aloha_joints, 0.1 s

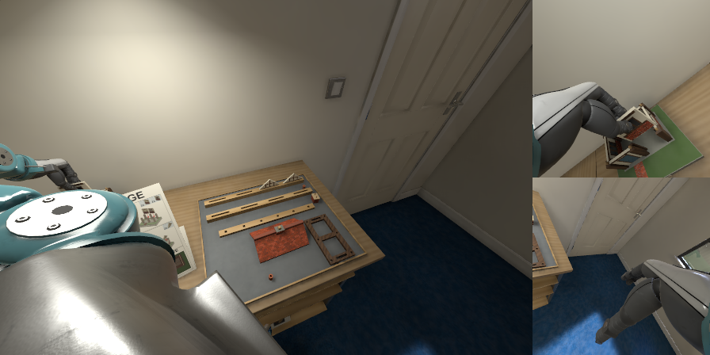R joints 76 52 -58 134 -123 100 -111, 428 -200 309, 0 0 -100, 100 0 0, 96, tips 15 -12 123, 21 106 124, 4 106 125. L joints 76 139 -108 82 111 -23 0, -6 795 206, 4 4 -100, -42 -91 -5, 1, tips 16 -38 125, 22 -53 126, 4 -55 125. Torso joints 373. Base. Head 43 41. Camera 108 57 617, 55 51 -66, 68 -73 0
[1.333, 2.432, -1.882, 1.426, 1.929, -0.409, 0.005, 0.01, 0.016, -0.038, 0.125, 0.022, -0.053, 0.126, 0.004, -0.055, 0.125, 1.332, 0.915, -1.004, 2.334, -2.139, 1.743, -1.937, 1.00, 0.015, -0.012, 0.123, 0.021, 0.106, 0.124, 0.004, 0.106, 0.125, 0.373, 0.000, 0.000, 0.000, 0.751, 0.723]

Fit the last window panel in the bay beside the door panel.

[1.286, 2.430, -1.904, 1.431, 1.906, -0.369, 0.078, 0.00, 0.020, -0.053, 0.120, 0.020, -0.041, 0.121, 0.005, -0.050, 0.124, 1.332, 0.914, -1.004, 2.334, -2.139, 1.743, -1.937, 1.00, 0.015, -0.012, 0.123, 0.021, 0.106, 0.124, 0.004, 0.106, 0.125, 0.373, 0.000, 0.000, 0.000, 0.749, 0.722]
